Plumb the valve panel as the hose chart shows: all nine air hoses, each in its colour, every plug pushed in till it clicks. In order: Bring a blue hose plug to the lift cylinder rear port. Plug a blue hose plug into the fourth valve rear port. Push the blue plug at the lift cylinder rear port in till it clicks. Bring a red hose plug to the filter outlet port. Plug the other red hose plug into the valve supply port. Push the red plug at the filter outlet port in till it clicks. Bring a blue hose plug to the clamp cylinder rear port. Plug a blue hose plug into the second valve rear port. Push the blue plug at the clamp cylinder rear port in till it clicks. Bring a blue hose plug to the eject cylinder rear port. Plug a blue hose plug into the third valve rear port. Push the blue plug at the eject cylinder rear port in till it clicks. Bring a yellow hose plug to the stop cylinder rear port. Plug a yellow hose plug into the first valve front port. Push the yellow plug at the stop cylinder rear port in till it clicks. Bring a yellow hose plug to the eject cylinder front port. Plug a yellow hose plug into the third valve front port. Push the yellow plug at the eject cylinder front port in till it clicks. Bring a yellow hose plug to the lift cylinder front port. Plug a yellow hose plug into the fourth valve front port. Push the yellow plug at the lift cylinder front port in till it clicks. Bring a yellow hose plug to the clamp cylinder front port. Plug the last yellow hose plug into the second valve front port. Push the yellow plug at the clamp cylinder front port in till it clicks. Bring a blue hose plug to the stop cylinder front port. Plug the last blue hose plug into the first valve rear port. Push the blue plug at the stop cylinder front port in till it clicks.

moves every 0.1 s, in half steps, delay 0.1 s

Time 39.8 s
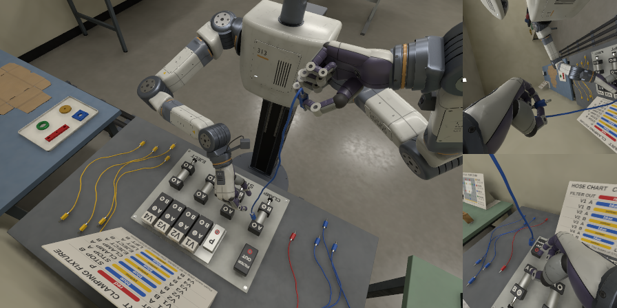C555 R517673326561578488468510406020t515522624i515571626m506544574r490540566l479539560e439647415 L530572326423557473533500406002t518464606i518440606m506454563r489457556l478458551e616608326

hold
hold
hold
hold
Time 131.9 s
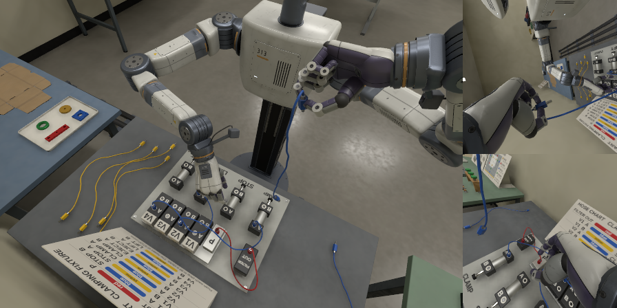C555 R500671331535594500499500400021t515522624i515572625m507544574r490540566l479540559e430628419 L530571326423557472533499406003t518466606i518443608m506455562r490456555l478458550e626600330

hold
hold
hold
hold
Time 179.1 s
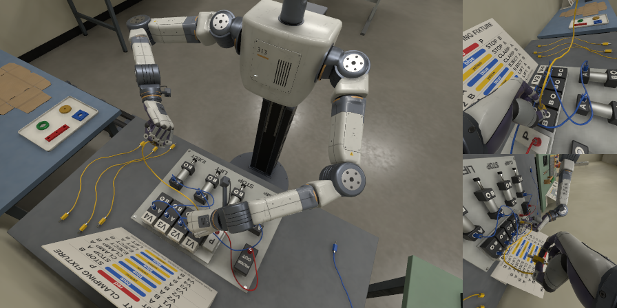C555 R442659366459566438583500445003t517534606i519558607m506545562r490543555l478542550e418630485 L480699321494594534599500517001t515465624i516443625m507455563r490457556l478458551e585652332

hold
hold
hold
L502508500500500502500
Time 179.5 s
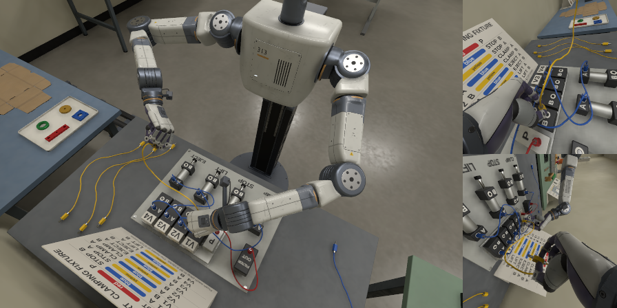C555 R442661366458566438582500443003t517534606i519558607m506545562r490543555l478542550e418631485 L480698321494594534599500517001t514465624i516443626m507455563r490457556l478458551e585652332

L501516502501500502500
L503520503501500502500
L501516502501500502500
L500516500501500502500e502506499
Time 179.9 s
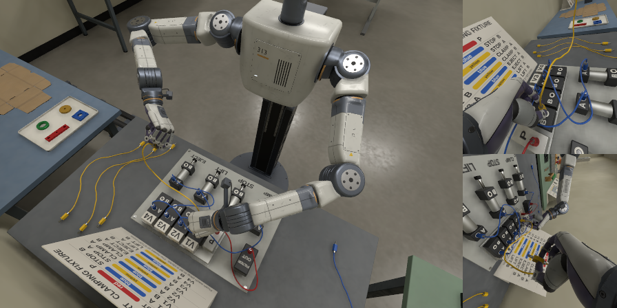C555 R442661366458566438582500443003t517534606i519558607m506545562r490543555l478542550e418631485 L480701322493594534599501516001t514465624i516443626m507455563r490457556l478458551e585653333

Re498494500 L500516500
L500514500
L500512500
L500514500
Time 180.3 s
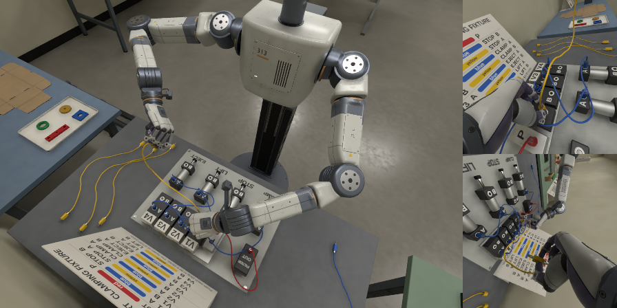C555 R442661366458566438582500443003t517534606i519558607m506545562r490543555l478542550e418630485 L480704322492593535599502516001t514465624i516443626m507455563r490457556l478458551e585654333

L500512500
L502512500
L502516499
L504518499
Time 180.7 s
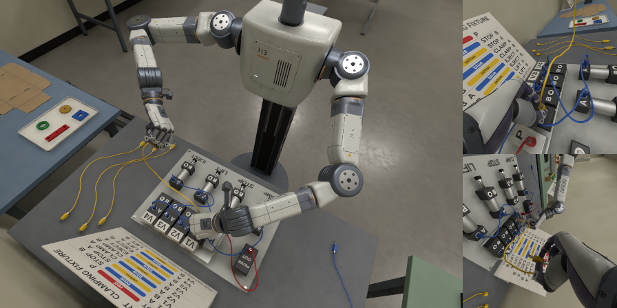C555 R442661366458566438582500443003t517534606i519558607m506545562r490543555l478542550e418630485 L480706322492593535599503517001t514465624i516443626m507455563r490457556l478458551e585655334

L504520499
hold
hold
hold
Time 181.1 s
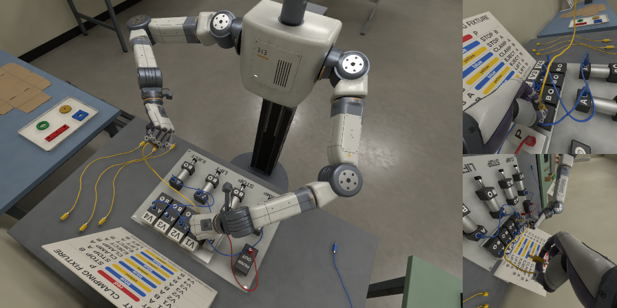C555 R442661366458566438582500443003t517534606i519558607m506545562r490543555l478542550e418630485 L480707322491593535599503517001t515465624i516443626m507455563r490457556l478458551e585656334

L502514500
L504516501
L504520499
L506526500
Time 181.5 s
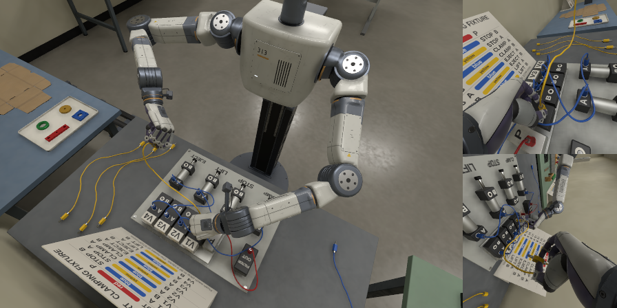C555 R442661366458566438582500443003t517534606i519558607m506545562r490543555l478542550e418630485 L480707322491593535599503517001t515465624i516443626m507455563r490457556l478458551e585656334

L506530500
L506534500
L506540500
L506538500
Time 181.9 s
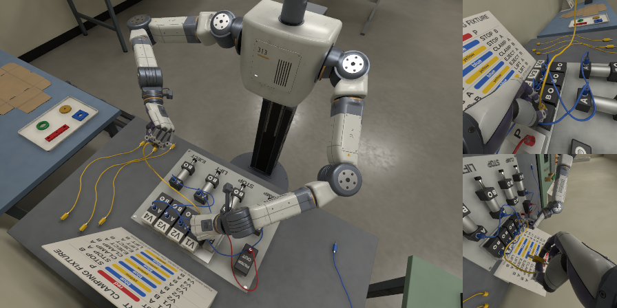C555 R442661366458566438582500443003t517534606i519558607m506545562r490543555l478542550e418630485 L480709322491593535599504517001t515465624i516443626m507455563r490457556l478458551e585657334

hold
L506530501
R497502495 L504520501
L504514501
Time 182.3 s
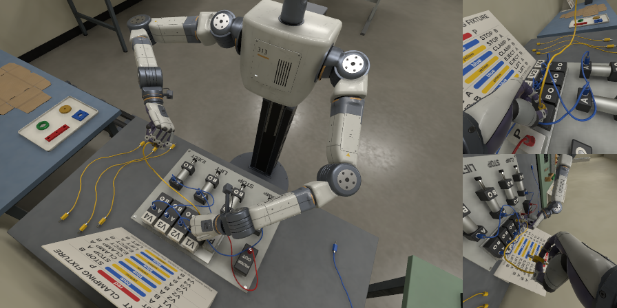C555 R442660366458566438582500443003t517534606i519558607m506545562r490543555l478542550e418630485 L480709322490593535599504517001t515465624i516443626m507455563r490457556l478458551e585657335

L504514501
L504514501
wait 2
Li506531484
Rt501510495i502490495m500500501 L504508501t503475489i505527487m500500501r500500501l500500501
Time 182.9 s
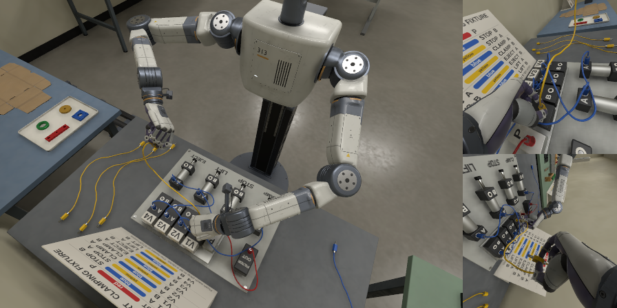C555 R442660366458566438582500443003t517534606i519558607m506545562r490543555l478542550e418630485 L480708322491593535599503517001t515465624i516443626m507455563r490457556l478458551e585657334

Ri502490494 L504504501t501491496i502510495m500502504r500500503l501502503
Rt501511494 Lt500508500i499492499m500501506r500502508l501503505
R500500498 L502502499t500513501i499487500m500501508r500502508l500501504
R508504494 L503498497t500515501i499486500l500501503
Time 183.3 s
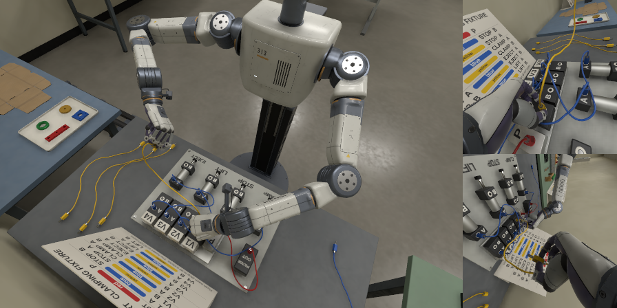C555 R442661366458567438582500443003t517534606i518558607m506545563r490543555l478542550e418630485 L480709322492593535599502516005t515468623i516439625m507456568r490459562l479461555e585657334

R516512486498500501500 L502492492t500508500i499488500m500500505r500501503
R532522471493500504500 L502488486t500502500l501500502
R545530460490500508500 L501478480i499496500l501500502
R558538449487502509500t501512494i502488493 L502464478
